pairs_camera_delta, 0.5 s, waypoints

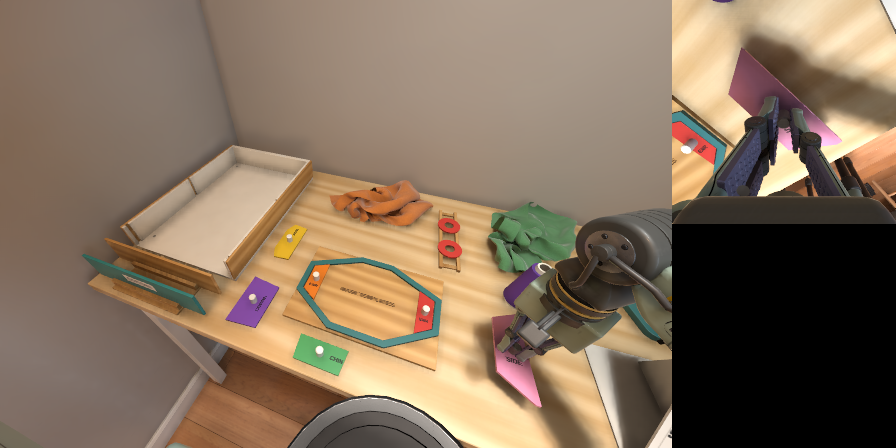R 298 199 432, 0 72 69, 50 60 -63, 11. Base. Camera 508, 0 -72 -69

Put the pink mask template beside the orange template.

position x=-170 y=-65 z=+52 rotation rx=+0.0 ry=-0.2 rz=+0.1 grip=-11 | base forward=+0 left=+0 turn_left=+0.0
